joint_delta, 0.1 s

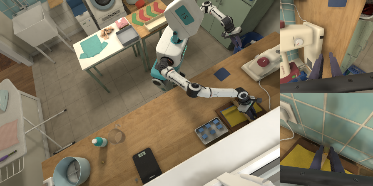R joints 105 29 -115 56 -105 52 -125, 779 -331 109, 67 -21 -71, -30 -95 0, 21. L joints 86 69 -74 120 66 -66 -48, 555 267 135, 69 -15 -71, -69 16 -71, 20. Torso joints 316. Base. Camera 302 -812 1230, -32 28 -90, 89 42 -18

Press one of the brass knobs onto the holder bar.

R499499499501497499504487 B500500500
